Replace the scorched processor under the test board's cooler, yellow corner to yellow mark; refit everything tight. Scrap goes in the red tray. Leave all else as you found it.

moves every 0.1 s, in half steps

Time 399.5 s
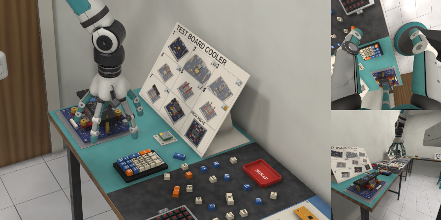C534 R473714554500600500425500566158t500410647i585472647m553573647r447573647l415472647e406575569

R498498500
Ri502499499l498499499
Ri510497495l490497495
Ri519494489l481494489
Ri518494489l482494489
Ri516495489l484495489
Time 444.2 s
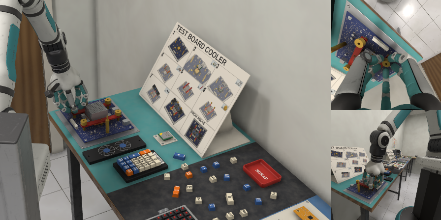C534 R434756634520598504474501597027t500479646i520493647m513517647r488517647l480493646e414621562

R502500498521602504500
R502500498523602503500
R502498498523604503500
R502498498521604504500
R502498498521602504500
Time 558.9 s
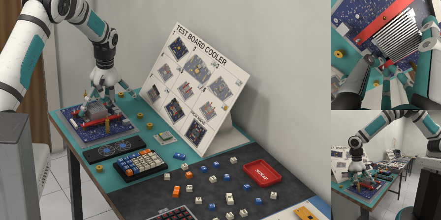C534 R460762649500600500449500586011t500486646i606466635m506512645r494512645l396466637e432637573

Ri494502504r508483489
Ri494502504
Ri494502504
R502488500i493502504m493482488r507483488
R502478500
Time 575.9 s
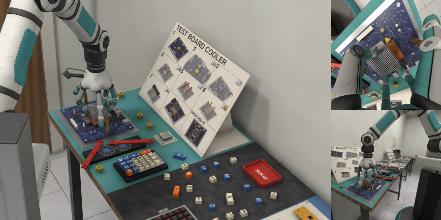C534 R454757634500600500587500550057t500460646i607465634m520529646r480529646l393465634e428625563

Ri494502505m493487495l506502505
Ri494502504r507487495l506502505
Ri494502504l506502504
Ri494502504
Ri493502504m494487495l503501502
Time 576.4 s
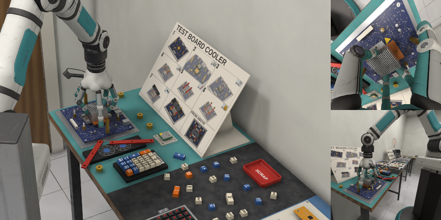C534 R454757634500600500587500550057t500460646i598468640m519529646r480528646l401468640e428625563

Ri493502504l505502503
Ri493502504
R502496498i494502503r506486495l503501502
Rl503501501
R500496498
hold
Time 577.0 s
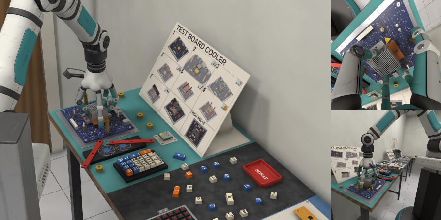C534 R454757634500600500587500550057t500460646i589471645m519529646r480528646l408470644e428625563

R500490498m495486495l503501501
R500480498
R502470498
R502460498
R512452508
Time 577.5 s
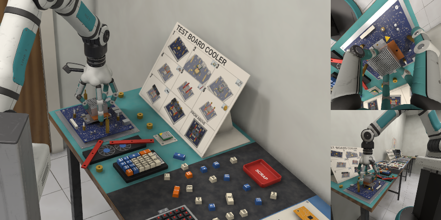C534 R455750634500600500587500550056t500459646i589471645m520528646r481528646l410471644e427623561

R532448526
R555460548r505486495l501500501
R572484563
R580510569
R580526569500498500500
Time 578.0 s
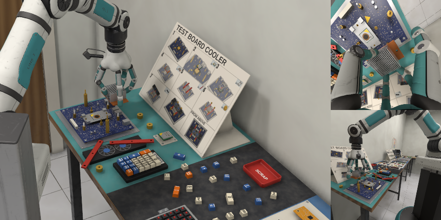C534 R471746649500600500587500550056t500459646i589471645m520528646r480528646l411471645e434631567

R572540561
R557554547
R537558531
R515548515
R502532502t500519493m495487495r504486494
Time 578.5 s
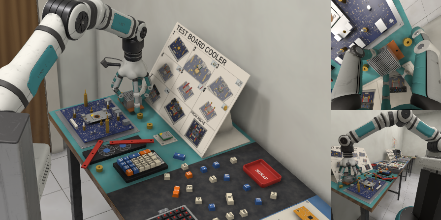C534 R482760659500600499586501551056t500459646i589471645m520528646r480528646l411471645e442650577

R499518496
R500508498
hold
hold
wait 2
R498498498t500514496m497490497r504490497
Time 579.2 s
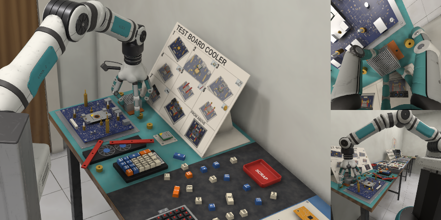C534 R482762659500600500586500551056t500459646i589471645m520528646r480528646l411471645e443652578

R498498498500498500500t500505499m499496499r501496499
Rt500499500m500501500r499500500
hold
R499498496m501500500r499500500
Rt500500499m501500500r499501500
Rt500497500m503502500r498502500
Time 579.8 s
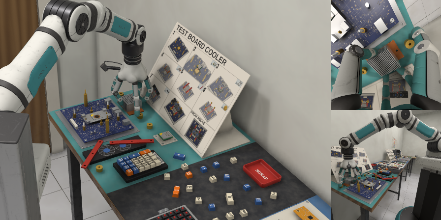C534 R482762659500600500586500551061t500457647i589471645m520530646r479529646l411471645e443652578

R500494498t500495500i508497496m506506500r495506500l492498496
R500482498i513496492m506507500r495506500l487496492
R500472498t500498500i513496492m504505500l482494488
R500466498t500501500i513496491l485495489
R500468498t500502500l490496492
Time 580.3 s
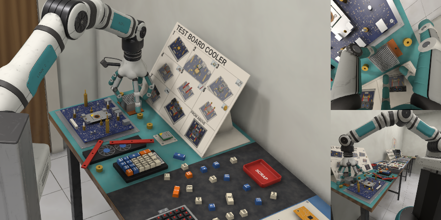C534 R482758659500600500586500551075t500453647i603467637m526536646r474536646l394466635e442649577

R500480498t500502500i507498494l494498495
R500492498500502500500i506498495
hold
Rl499500499
R497498496t500502500m499499500r501499500
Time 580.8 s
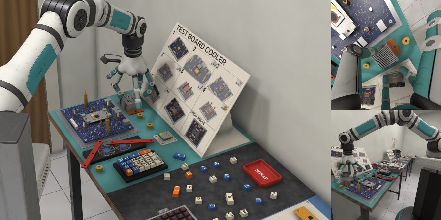C534 R482755659500600500586500551074t500455647i612464629m527537646r474536646l388464630e442648576

R489498488500502500500t500505500m497496500r503496500
R477496478500508500500t500505500m495493500
R462492465502526500500t500505500m497496500r503496500
R447488452500548500500t500505500m497496500r503496500
R437484444500570500500t500505500m498497500
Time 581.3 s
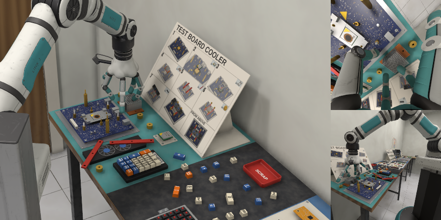C534 R475754652500600500594500533061t500462647i612464629m523531646r477531646l387463629e438639572

R434484440500588500500t500503499
R439486441500596500500t500511496i496501503m494491497r506492497l504501503
R442488447500598500500t500501500i501500500m499499500r501499500l499500500
R447492452500598502500t500505499i499500501m497496499r503496499l501500501
R452498455500594502500t500495502i502499498m502503501r498503501l498499498
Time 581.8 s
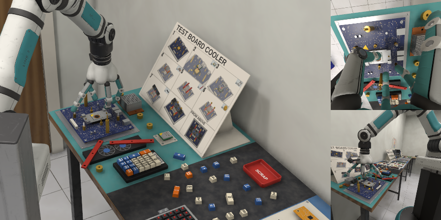C534 R458751637500600501582500443047t500469645i612464630m518525645r481526645l388464630e430625563

R462508463498578500500m502503501
R472514471498560500500m502503501r498502501
R484518483500538500500
R492518491500518500500
hold
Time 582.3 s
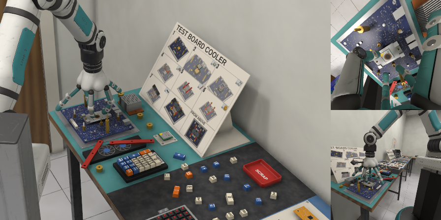C534 R452756631500600500554500416054t500465646i613463629m520528646r479528646l388463629e427623561

R500502498
R502498498
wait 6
R500506498
R500516498500500502500
R500522498
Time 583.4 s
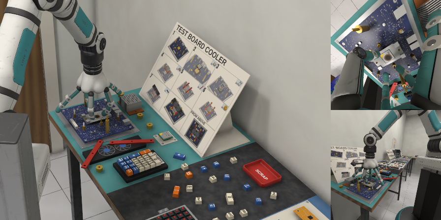C534 R452758631500600500554500416054t500465646i613463629m520528646r479528646l388463629e427624562

R502522498
R500520498
R500514498
hold
hold
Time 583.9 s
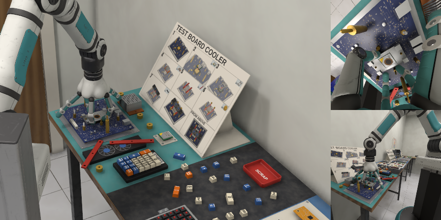C534 R452762631499600500554500416054t500465646i613463629m520528646r479528646l388463629e428626564

hold
Rt500503500m498498500r502498500
Rt500504500m498497500r503497500
Rt500504500m498496500r503497500
Rt500504500m498496500r503496500
Rt500501500m500499500r500499500
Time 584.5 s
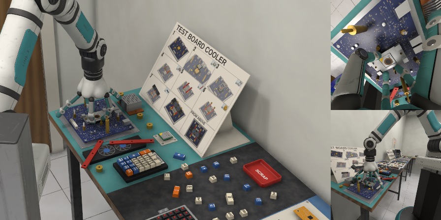C534 R452762631499600500554500416045t500470646i613463629m518525647r482524646l388463629e428626564

Rt500509497i498501502m495493497r504494497l502501502
Rt500516493i496501504m491487494r508488494l504502504
Rt500520490i494502505m488484491r511485492l506502505
Ri494502505l506502505
Ri494502505l506502505
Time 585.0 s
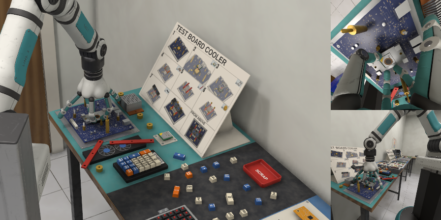C534 R452762631499600500554500416040t500471646i607465634m515524646r487523645l394465634e428626564

Ri494502505m491485492l506502505
Rt500519490i494502504r506486493l506502504
Rt500519491i494502504m492486493l506502504
R500494498t500518491i494502504r505487494l507502504
R500484498i493502504l507502504
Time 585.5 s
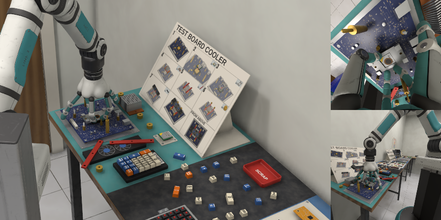C534 R452761631499600500554500416040t500471646i598468640m515524646r488523645l403468641e428626564

R502466498i493502504m493486493l507502504
R501446496i494502504l506502503
R506432480i495502503l505502503
R517428454
R528438429i499501500
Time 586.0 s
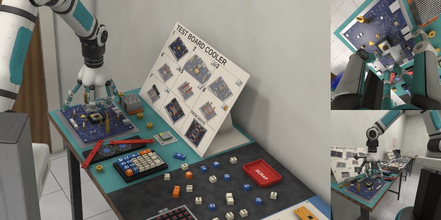C534 R454746625500600500554501416040t500471646i590471645m515524646r488523645l410471645e426618555

R535452411500502500500
R537468404i499500500
R539478400
R538486398
R540492398
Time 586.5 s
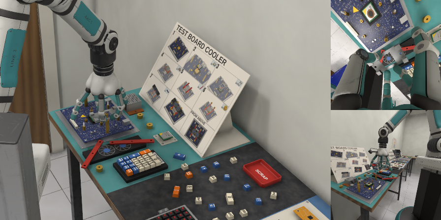C534 R464740599499600501553501415040t500471646i589471645m515524646r488523645l411471645e426609537

R540496398
R538500398
R538504398
R538508398498502500500
R538512398
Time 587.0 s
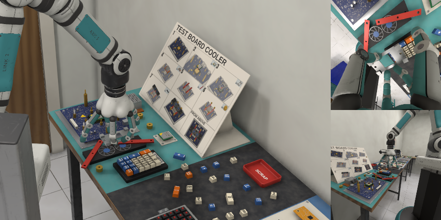C534 R474741575499600501553501415040t500471646i589471645m515524646r488523645l411471645e425605524

R539516400
R539520400
R539526402
R537536404
R535548411
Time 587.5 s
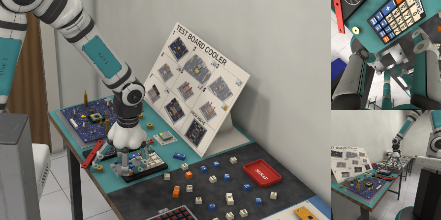C534 R485749546499600501552501415040t500471646i589471645m515524646r488523645l411471645e430605518

R528560427
R518572451
R511570475
R504554491
R500534498
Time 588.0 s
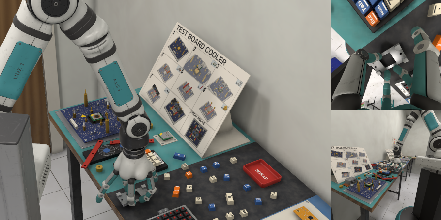C534 R489765537499600500553501415040t500471646i589471645m515524646r488523645l411471645e446611520

R498520500
R498510500
hold
hold
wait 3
R498500502
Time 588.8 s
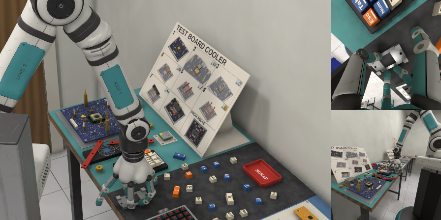C534 R489767537499600500552500415040t500471646i589471645m515524646r488523645l411471645e448613522

hold
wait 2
Rt500515493i502499499m494488494r504489495l498499499
Rt500507496i511497494m499494497r499495498l489496493
Rt500497500i517495490m504502500r494503501l487496492
Rt500493501i516495490m506505501r492506502l480493486
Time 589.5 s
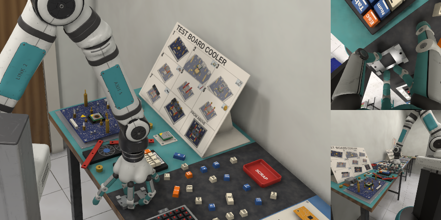C534 R489767537499600500552500415042t500470646i601467638m517524645r485524645l401468639e448613522

Rt500493501i512496491m507506501r491506502l485495489
R500496500i509497492m504504501r495504501
R500482500l496499496
R498468502
R491452518500492500500m499500500r501500500
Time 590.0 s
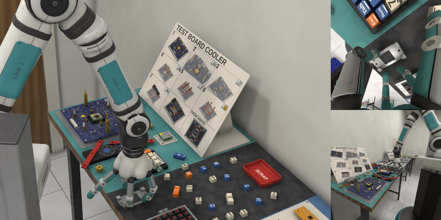C534 R488763538499600500553500415056t500464647i613464629m521529647r479529647l388464629e445611521

R484442540500480500500t500501500
R475444566500468500500
R469454588500460500500
R467464599502456500500
R466472601502454502500
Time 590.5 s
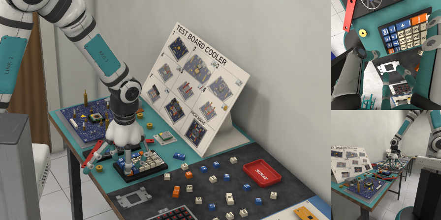C534 R481750559500600500578500437055t500465647i613463629m521529647r479529647l387464629e432606523

R464478601500454502500
R464480601500454502500
R464484603502452502500
R466486603502452500500
R466490603502452500500
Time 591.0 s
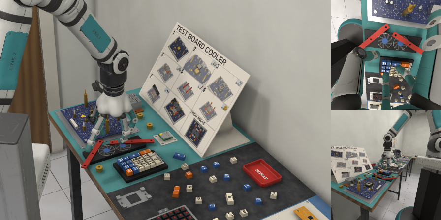C534 R472746584500600499596500472055t500465647i613463629m521529647r479529647l387464629e429608532

R464492603502452502500
R464494601502452502500
R464498603502454500500
R464502601500454500500
R466506601500452502500
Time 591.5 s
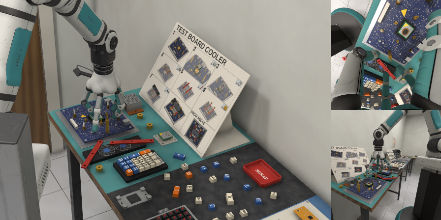C534 R462745614500600499598500520055t500465647i613463629m521529647r479529647l387464629e428613546

R467512599502454502500
R467520595502456500500
R473530575502466500500
R482538551502476500500
R492534522502488502500
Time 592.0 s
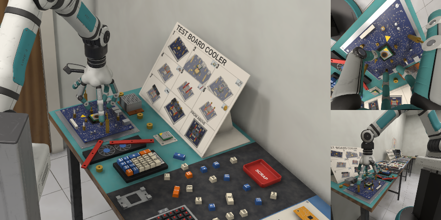C534 R455753634500600499587500550055t500465647i613463629m521529647r479529647l387464629e428623561

R499524504
R502512498
hold
hold
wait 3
R502496498
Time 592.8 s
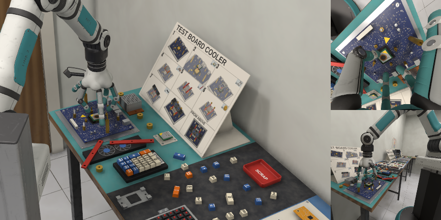C534 R455756635500600500586500550055t500465647i613463629m521529647r479529647l387464629e428625563

hold
R502498498
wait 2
Rt500507500m496494501r504493501
Rr504494501
Rt500505500m496494501r504494501
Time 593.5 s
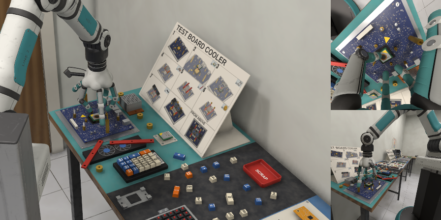C534 R455756635500600500587500550044t500471647i613463629m518525648r482524648l387464629e429625563

Rm496494501r505493500
Rm495493500r505493499
Rm495492499r505493499
Rm496494498
Rr502497499
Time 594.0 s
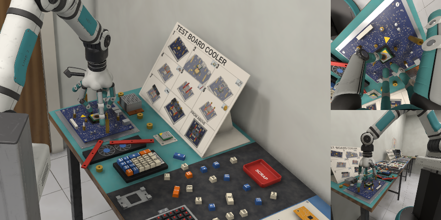C534 R455756635500600500587500550029t500471647i613463629m511515647r489516647l387464629e429625563

hold
hold
R500510498
R499522496
R500524498500500498500
R500518498
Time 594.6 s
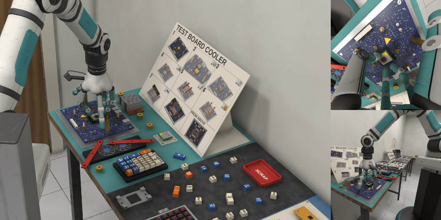C534 R455759634500600500587500550028t500471647i613463629m511515647r489515647l387464629e429627565

R500512498
R500508498
hold
hold
R502498498
hold
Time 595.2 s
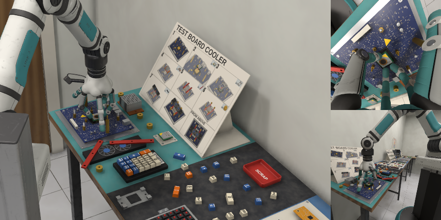C534 R455762634501600500587500550028t500471647i613463629m511515647r489515647l387464629e429628566

Rt500502500m499499500r501499500
Rt500505500m497496500r503496500
Rt500505500
Rt500505500m497496500r503496500
Rt500505500m497496500r503496500
